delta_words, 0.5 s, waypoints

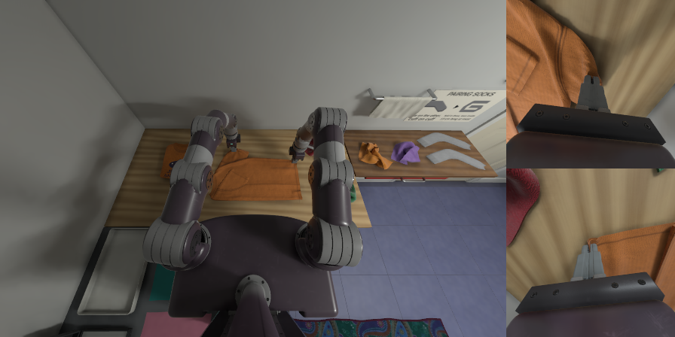R 244 816 519, 1 100 0, 0 0 -100, 3. L -105 797 584, 1 100 0, -1 0 100, 3. Base. Head 0 60. Camera 1649, 1 87 50, 100 -1 0

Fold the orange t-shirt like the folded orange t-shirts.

R up 24 near 19 tipaway 6 tipright 1 open 2 L left 1 up 59 near 50 tipaway 6 open 3 B500500500 E502500
